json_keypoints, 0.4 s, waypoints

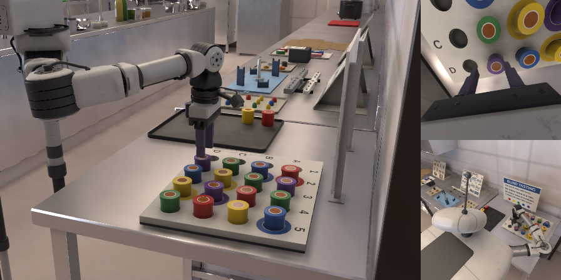R 667 22 72, 0 1 -100, 2 -100 -1, 56. Base. Camera 1018 -998 487, -29 89 -34, 95 32 2
{"arm": {"points": [667.5, 21.2, 191.7, 666.2, 59.7, 71.9, 668.0, -15.8, 71.4]}, "base": [0.0, 0.0, 0.000]}

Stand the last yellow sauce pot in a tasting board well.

{"arm": {"points": [669.3, 178.0, 202.3, 667.6, 215.9, 82.4, 669.4, 140.4, 82.3]}, "base": [-0.2, 0.1, 0.000]}
